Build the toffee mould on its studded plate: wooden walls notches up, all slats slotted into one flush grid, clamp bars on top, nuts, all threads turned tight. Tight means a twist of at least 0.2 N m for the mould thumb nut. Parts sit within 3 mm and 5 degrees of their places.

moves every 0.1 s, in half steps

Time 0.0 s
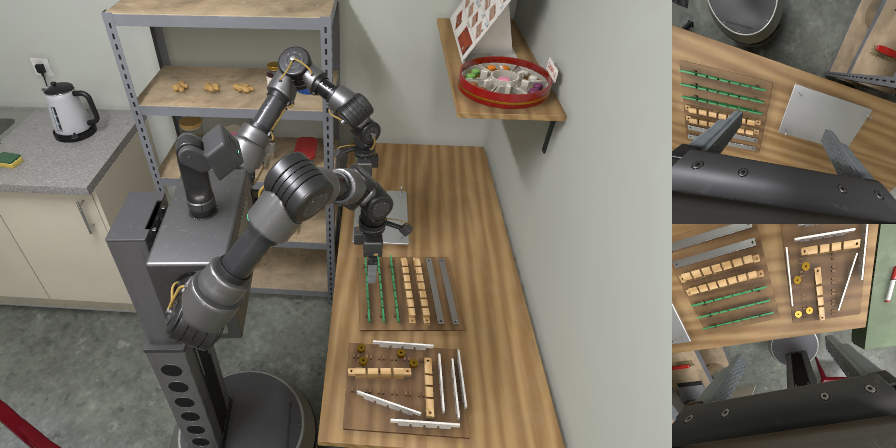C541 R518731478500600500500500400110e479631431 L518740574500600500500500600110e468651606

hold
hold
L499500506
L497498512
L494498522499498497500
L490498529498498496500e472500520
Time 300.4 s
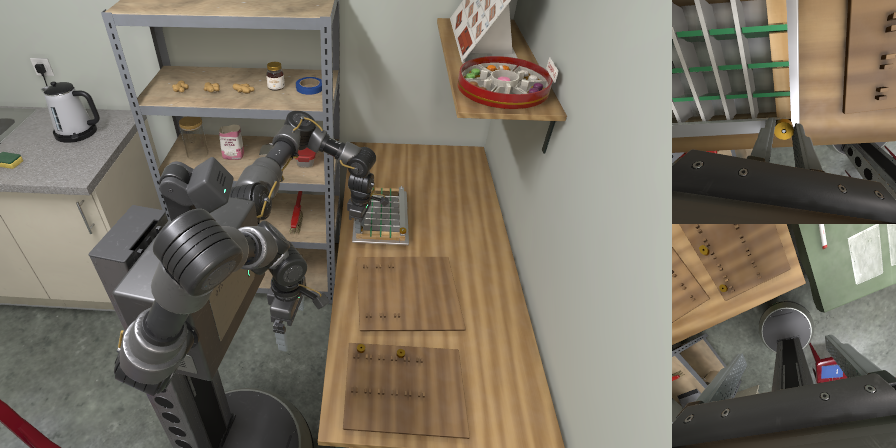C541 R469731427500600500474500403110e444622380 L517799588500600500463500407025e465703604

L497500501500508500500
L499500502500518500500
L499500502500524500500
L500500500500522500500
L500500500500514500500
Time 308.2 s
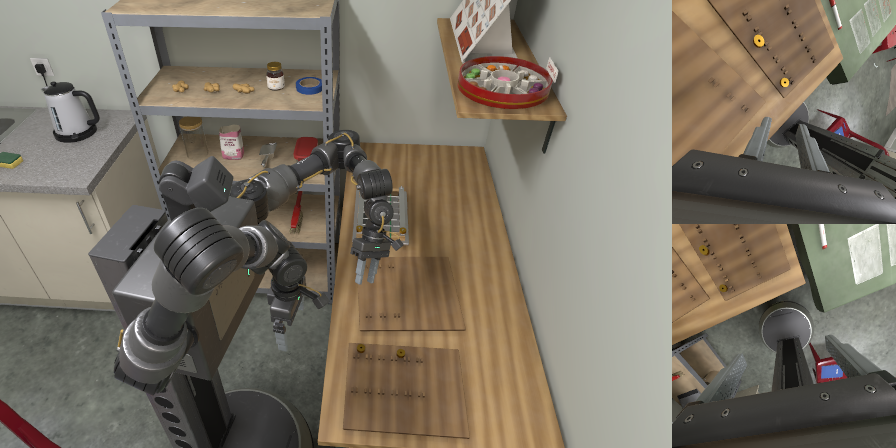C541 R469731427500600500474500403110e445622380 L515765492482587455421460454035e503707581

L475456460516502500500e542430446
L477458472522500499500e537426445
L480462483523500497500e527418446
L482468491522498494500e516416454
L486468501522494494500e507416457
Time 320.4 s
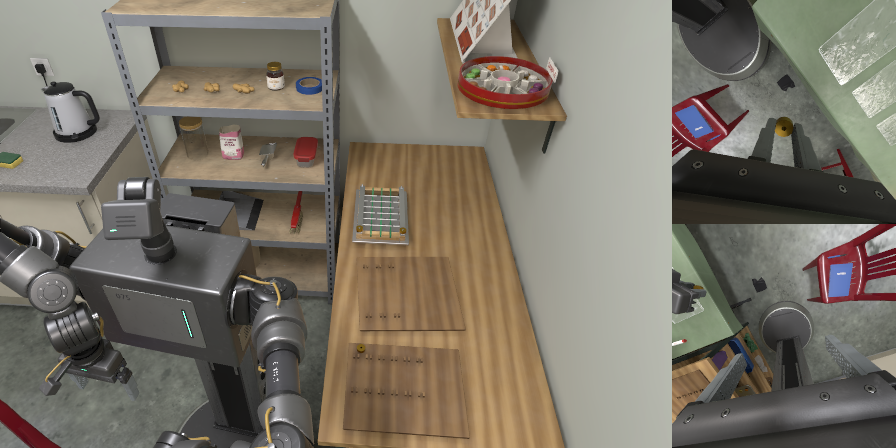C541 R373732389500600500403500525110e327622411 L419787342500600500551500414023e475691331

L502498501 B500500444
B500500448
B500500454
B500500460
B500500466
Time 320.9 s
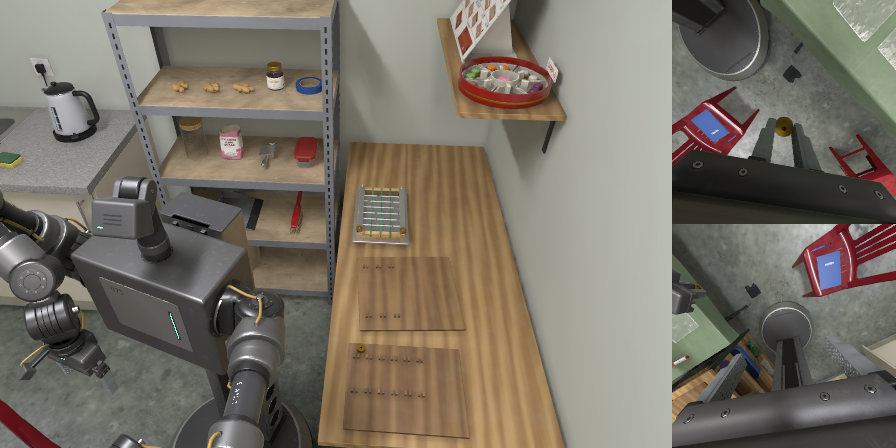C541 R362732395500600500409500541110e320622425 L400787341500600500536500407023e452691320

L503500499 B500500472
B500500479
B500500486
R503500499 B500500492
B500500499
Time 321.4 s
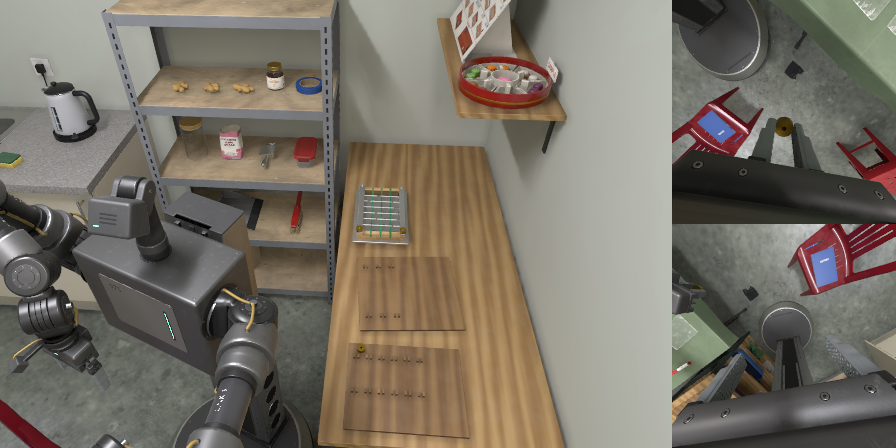C541 R359732397500600500411500546110e318622431 L394787341500600500530500405023e443691317

B498500506
B496500515
R502498501 B493500525
L503498502 B491500534
L504500500 B489500542
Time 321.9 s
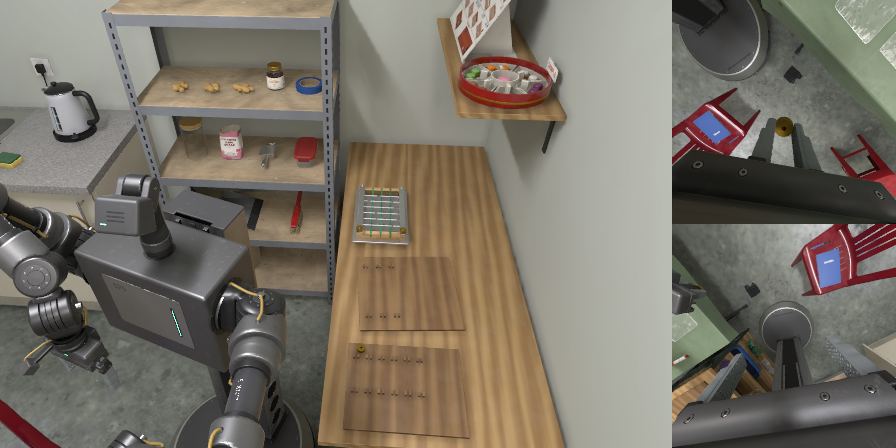C541 R365731397500600500408500540110e321622428 L404787344500600500538500407023e452691322

R503500499 L504500500 B487499549
B485499556
B483499561
B481499566
L501498503 B479499573
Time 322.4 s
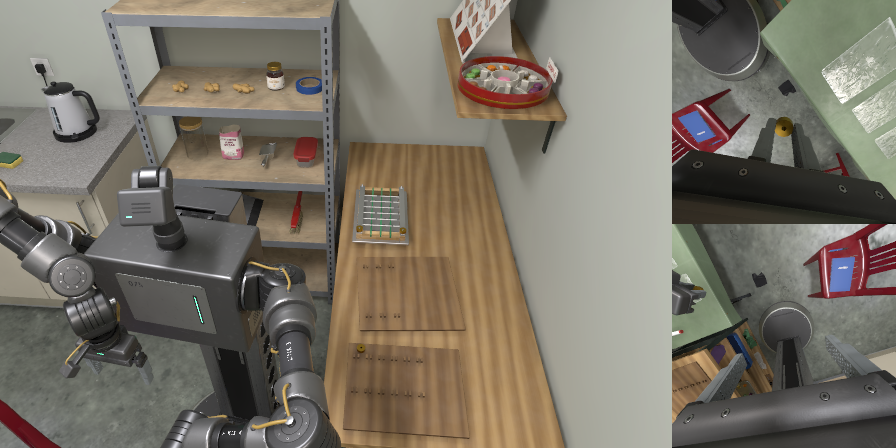C541 R380732397500600500402500522110e332622419 L428787353500600500554500416023e482691342

B479498578
B478498582
R502500501 B477498585
B476498586
B476498587
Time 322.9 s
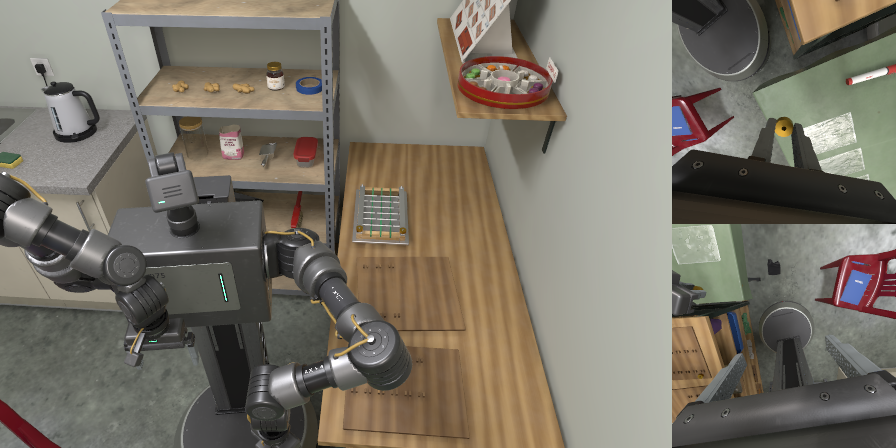C541 R404732405500600500401500489110e349622411 L464787379500600500578500438023e515691381

B475498588
B476498586
B477498585
B477498582
B478498580
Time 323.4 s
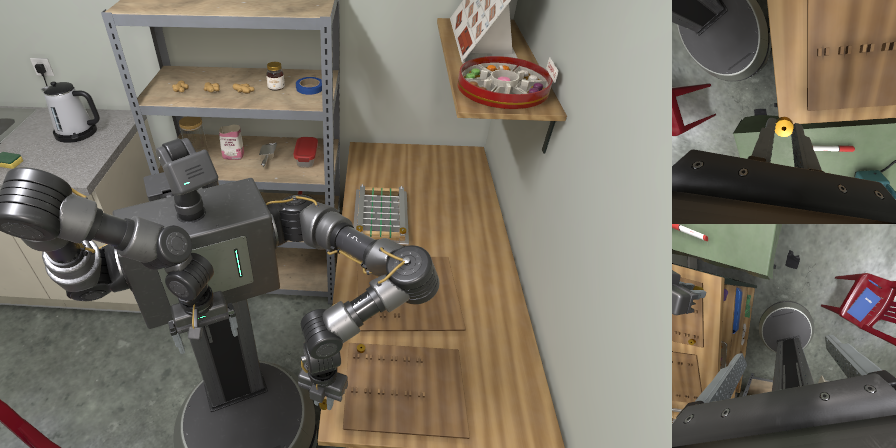C541 R423732420500600500409500460110e370622409 L488787413500600500594500465023e537691432

B479498574
B481498571
B482498565
B484499559
B486499551
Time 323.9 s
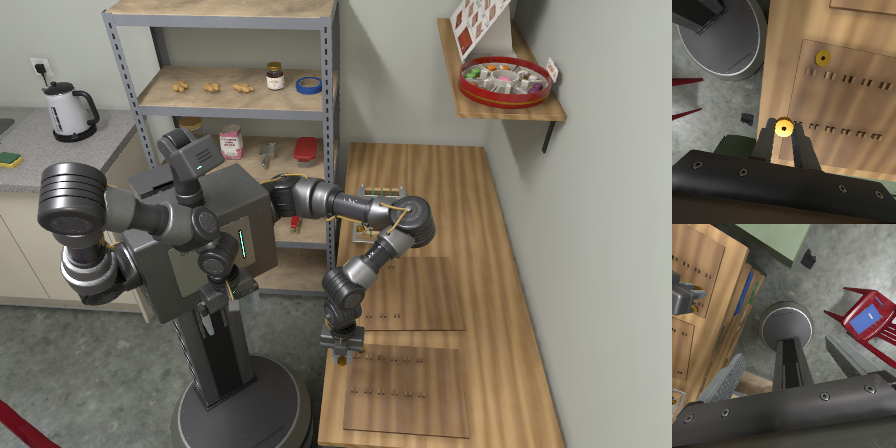C541 R434732435500600500421500439110e385622412 L499787443500600499599500488023e542691474

B488499544
R498500496 L499500497 B490499537
L499500497 B492499529
B494499520
B497499512
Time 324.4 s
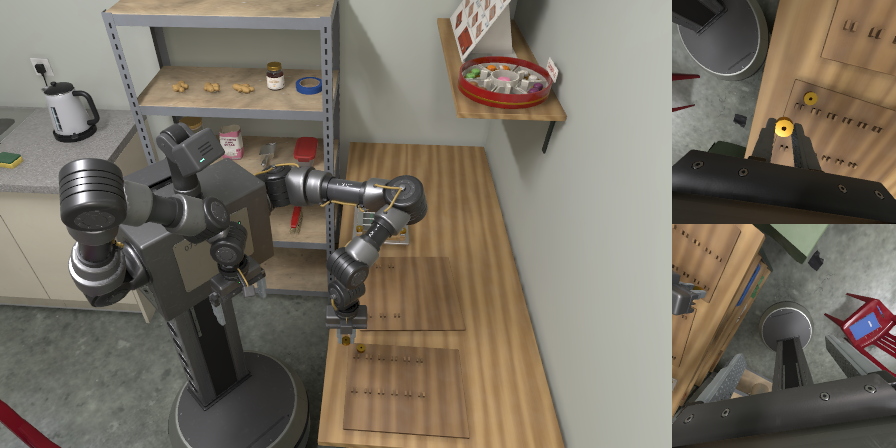C541 R438732443500600500428500431110e393622415 L502787458500600499600500498023e540691496

R498500499 L499500497
hold
L499500497
hold
hold
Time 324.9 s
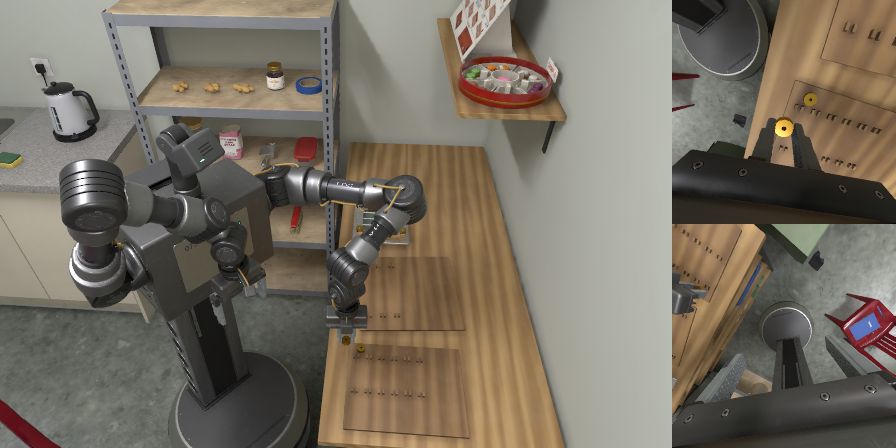C541 R438732443500600500428500431110e393622415 L502787458500600500600500499023e540691497

L516500516 B500500500
L536500533
L554500553
L565500567
L572500578499500502500
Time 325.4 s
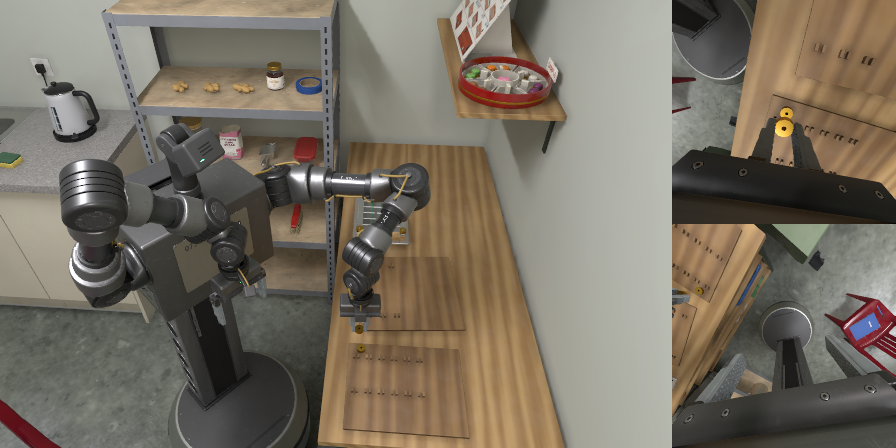C541 R438732443500600500428500431110e393622415 L513787469500600499600500499023e545692511

L575500584e523502625
L573500588497500501500e514502632
L572500590e506506631
L570500590496500500500e496512632
L569500592
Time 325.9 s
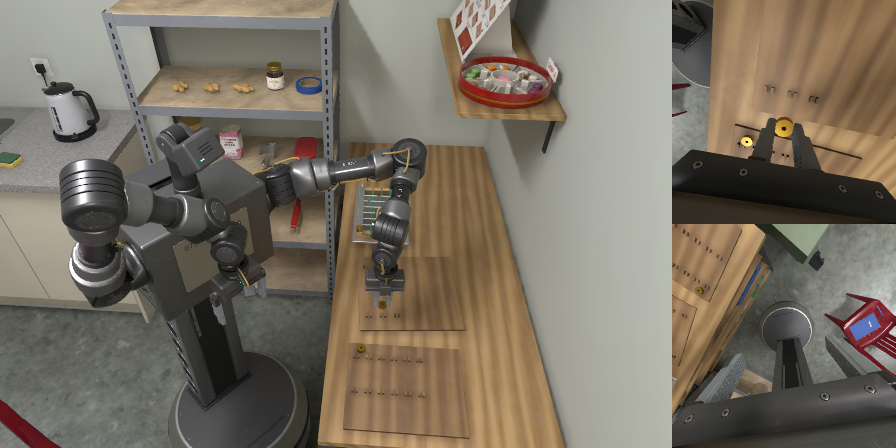C541 R438731443500600500428500431110e393622415 L532787492499600496600501498023e548694544

L565500597497500498500
L561502597497500498500
L558500598495500497500
L557498599
L553500602498498496500
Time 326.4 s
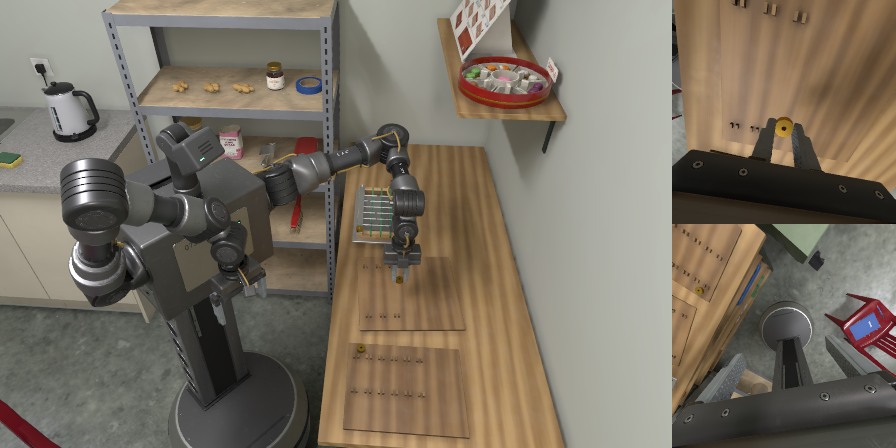C541 R438732443500600500428500431110e394622415 L547787517500600493600500498023e539700577

L552500603499498495500
L548500608
L545498608500500496500
L540500608502500497500
L539500610503500495500
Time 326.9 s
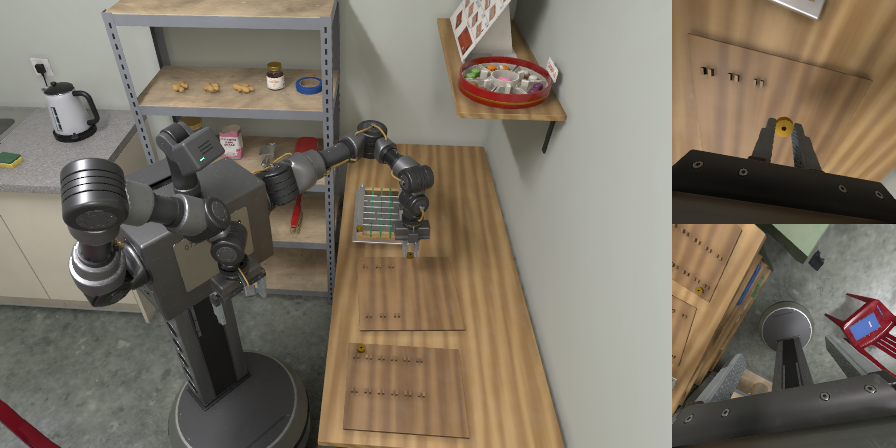C541 R438732443500600500428500431110e394622415 L558787545503600492600497499023e525708598

L535500609
L534500611505500496500e456502543
L530500613e461484538
L526500616507500497500e464472532
L523498614e466470529
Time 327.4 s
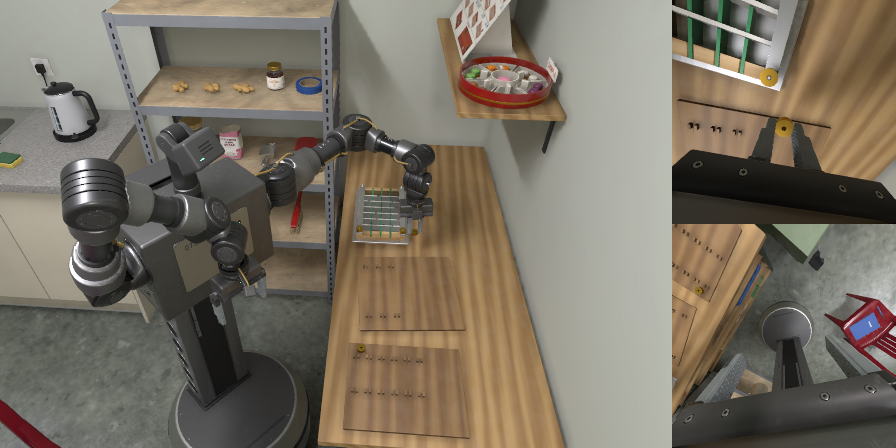C541 R438732443500600500428500431110e394622415 L565788575505600495600495499023e513708609

Re500502500 L519498613504500498500e473462521
L515500616505500499500e477458514
L513500615e482458510
L509498615504500498500e487470506
L505498617504500498500
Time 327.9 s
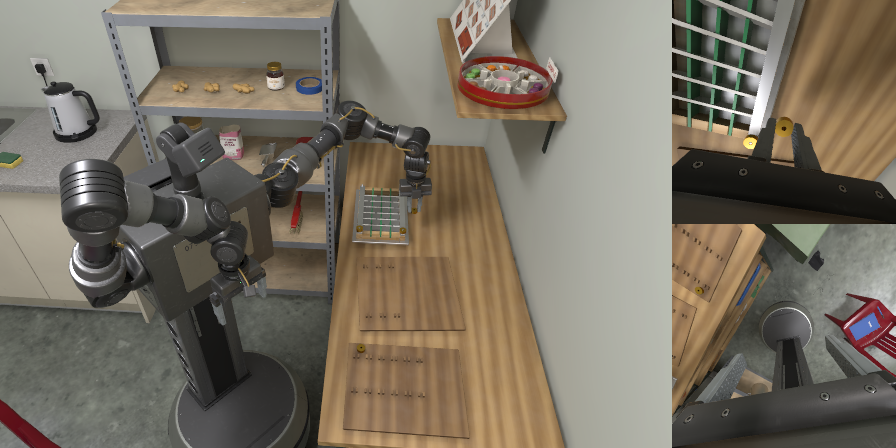C541 R438732443500600500428500431110e393622415 L568787604506600498600494499023e508699613

L499500616504500500500
L496502616
L492502614503500502500
L489502612504500505500
L486506601502500508500
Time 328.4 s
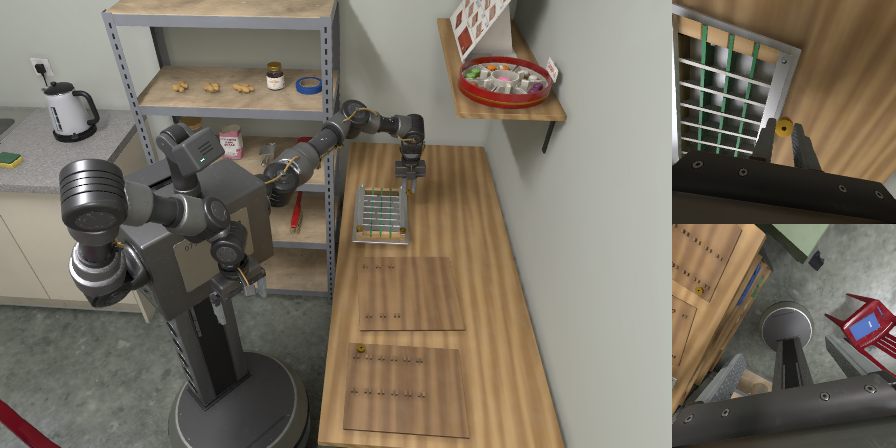C541 R438732443500600500428500431110e393622415 L566788634503600500600497498023e509698612

L487510585500498507500
L489514561500498504500
L492518542
L493516524
L497512510
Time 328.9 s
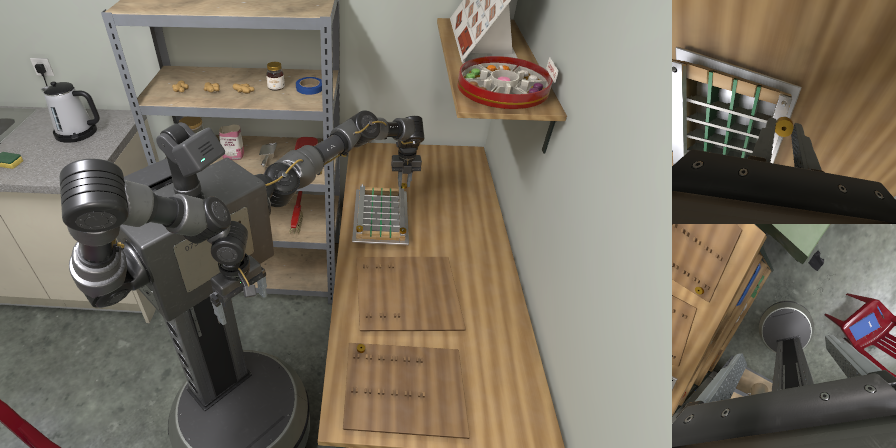C541 R438732443500600500428500431110e393622415 L564792646500600499600500499023e517703606

hold
L500502500
hold
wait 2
L498500503
L498500508
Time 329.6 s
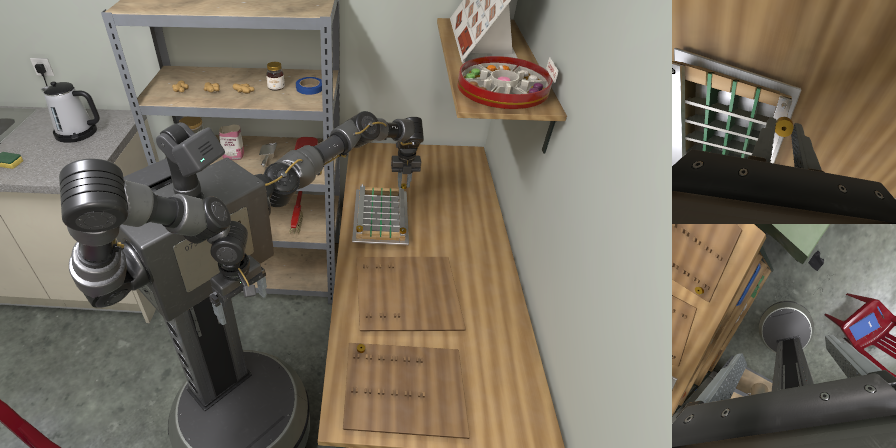C541 R438732443500600500428500431110e393622415 L564793646500600500600500499023e517704606

L497502512
L497502512
L498502511
L497500512
L497500512
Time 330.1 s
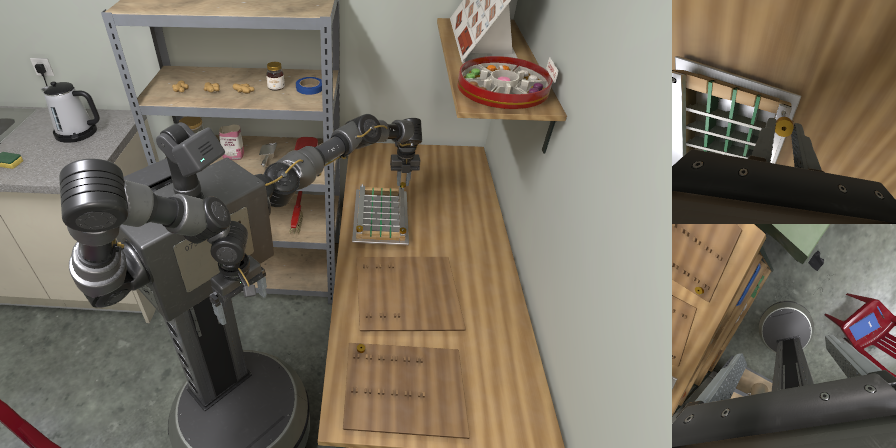C541 R438732443500600500428500431110e393622415 L563793649500600499600500499023e518706605

L496500511
L497500512
L497500510
L500502504
L500504500
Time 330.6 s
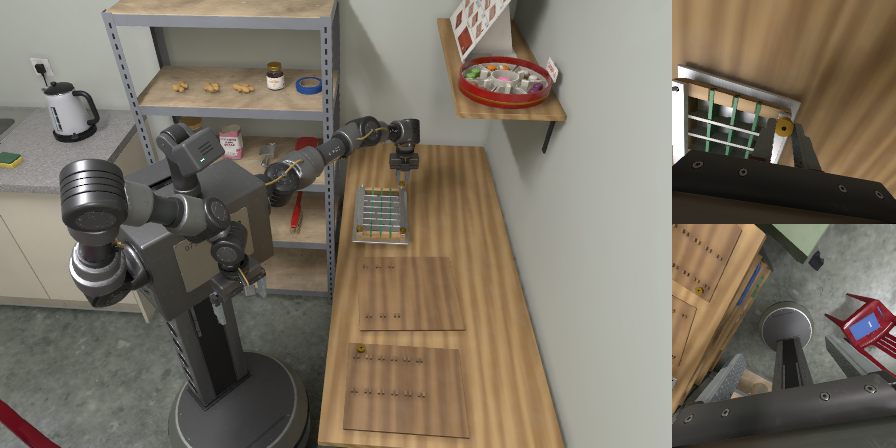C541 R438732443500600500428500431110e393622415 L563794652500600500600500499023e518706605

L499504497
L499506497
L498508499
L500512500
L500510500
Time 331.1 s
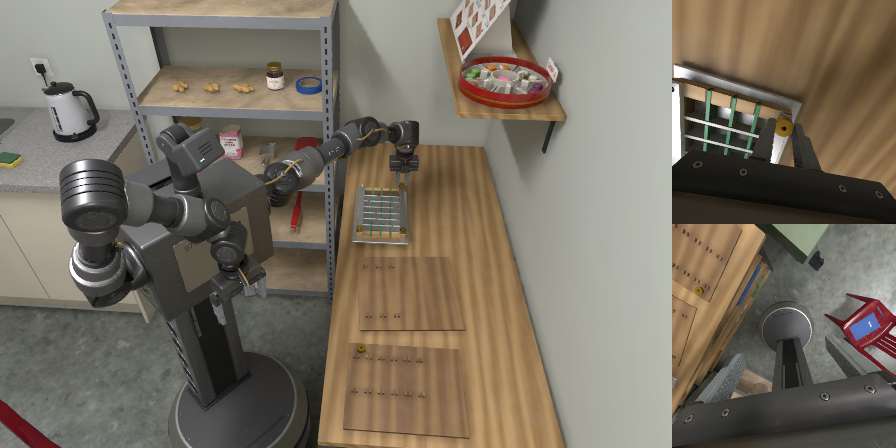C541 R438732443500600500428500431110e393622415 L563795651500600500600500499023e518707605

L500508500
hold
L500498500
hold
hold
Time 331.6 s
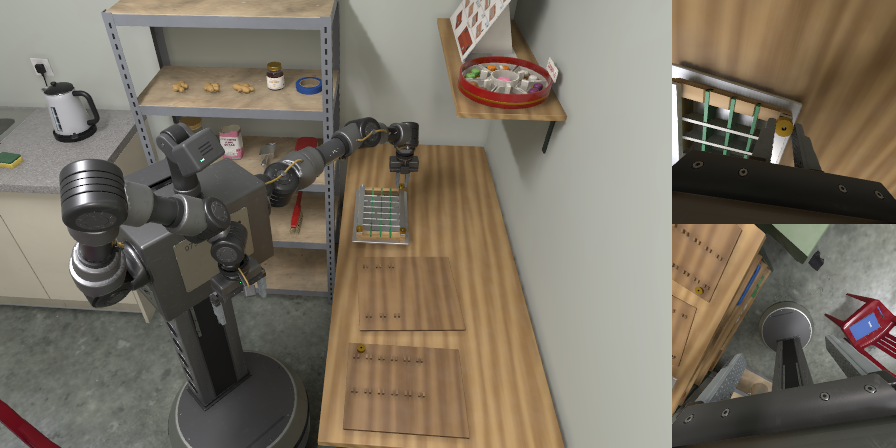C541 R438732443500600500428500431110e393622415 L563796651500600499600500499023e518707605

hold
hold
hold
L500498500500500500511
hold
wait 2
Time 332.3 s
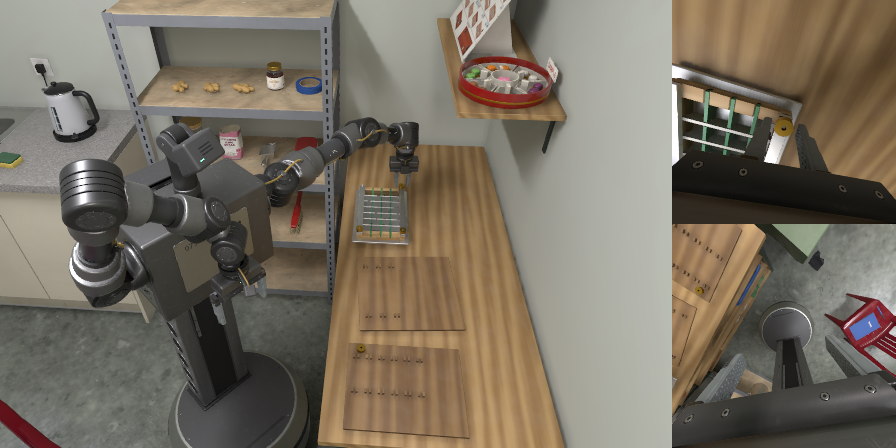C541 R438732443500600500428500431110e393622415 L563796652500600500600500499034e518707605

L500502500
L500504500
L500506500502502501500
L500506500
L498506499
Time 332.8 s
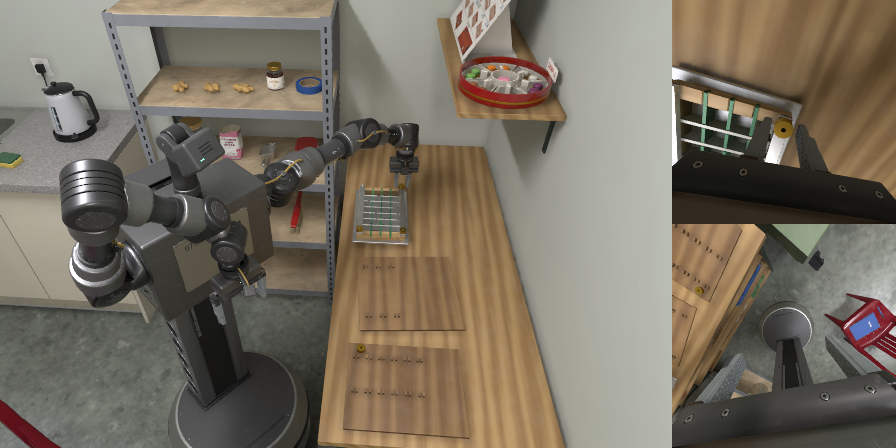C541 R438732443500600500428500431110e393622415 L563797652500600500600500498034e518708605

hold
hold
hold
L500500500500514500466
L500500500500532500500
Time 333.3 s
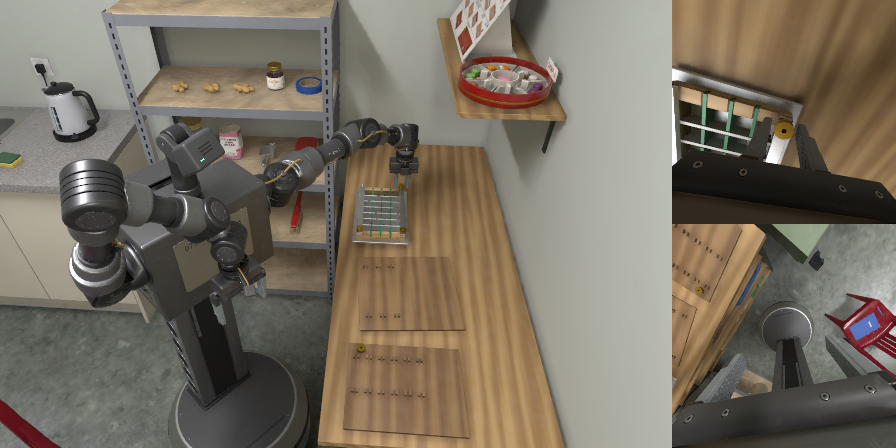C541 R438732443500600500428500431110e393622415 L563798652500600500600500495034e518708605

L500500500500556500500
L500498500500576500500
L500498500500592500500
L500498500500602500500
L500498500500606500500
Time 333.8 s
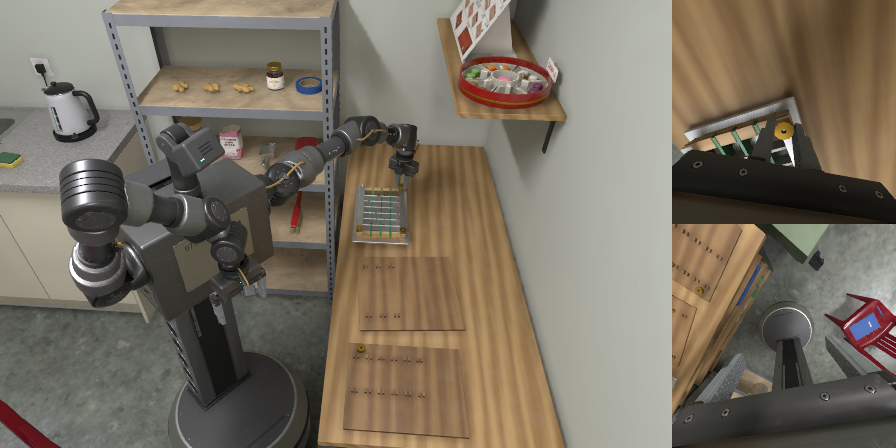C541 R438732443500600500428500431110e393622415 L563798652500600500574501433024e517705605

L500500500500606500500
L500500500500606500500
L500500500500606500500
L500500500500606500500
L500500500500608500500
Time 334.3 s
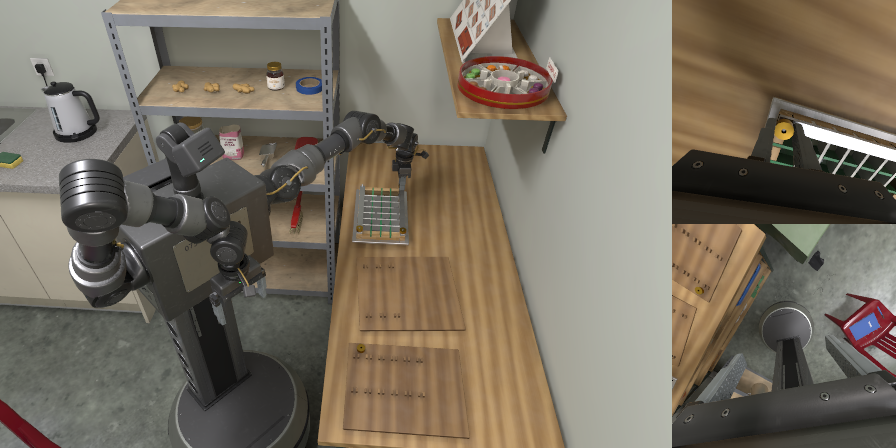C541 R438732443500600500428500431110e393622415 L563798652500600501490501401024e518701605

L500500500500608500500
L500500500500606500500
L500500500499606502500
L500500500499604502500
L500500500500592500500
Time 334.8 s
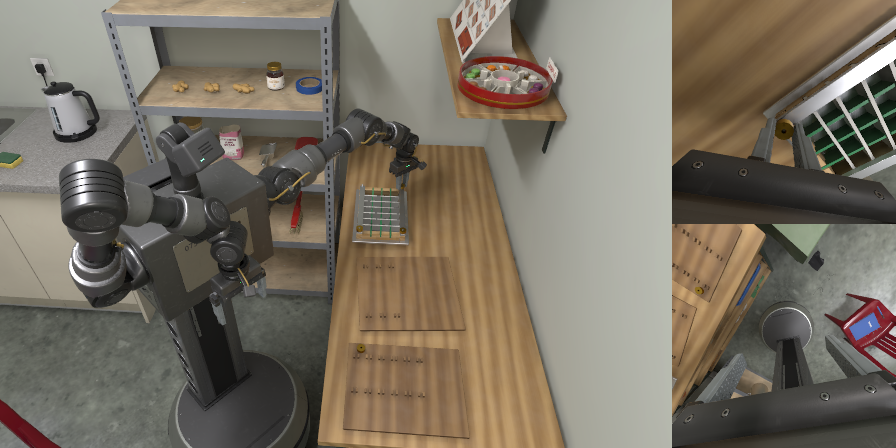C541 R438732443500600500428500431110e393622415 L563798651500600500413500450024e519700603

L500500500500574500500
L500500500500544500500
hold
hold
L500500500500478500510
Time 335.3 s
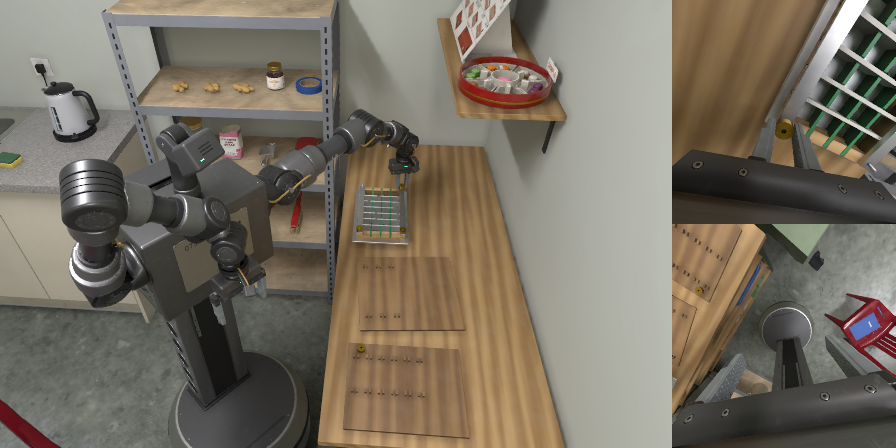C541 R438732443500600500428500431110e393622415 L563798652500600500401500483023e520701603

L500500500500452500500
L500500500500422500500
L500500500500400500500
L500498500500388500500
L499498502502384501500
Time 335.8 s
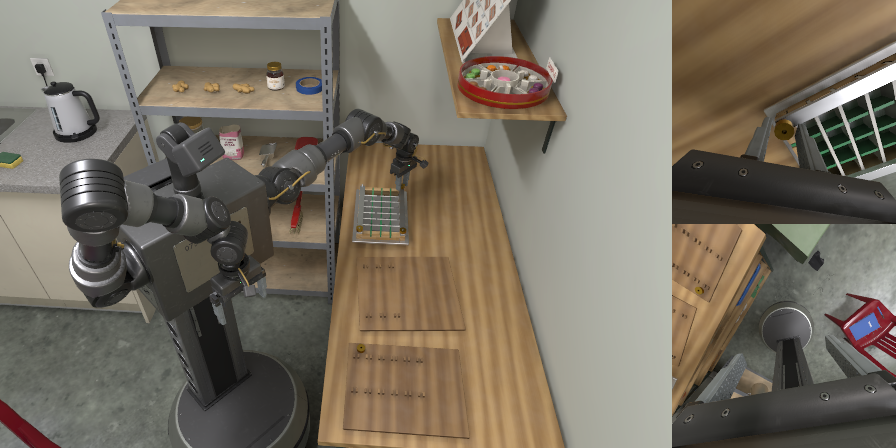C541 R438732443500600500428500431110e393622415 L563798651500600500435500424033e519700604

L499500502502384501500
L500500500500386500500e492510509
L500500500501388498500
L498500499500388500500
L497500501502386501500
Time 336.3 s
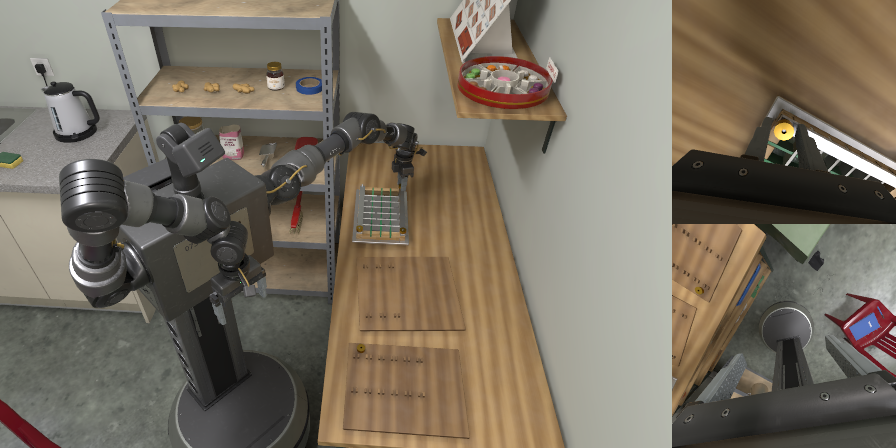C541 R438732443500600500428500431110e393622415 L563798652500600500531500405033e517702606

L500500500500386500500
L500498500500386500500
L500500500500386500500
L500500500500386500500
L500500500500386500500e504522493
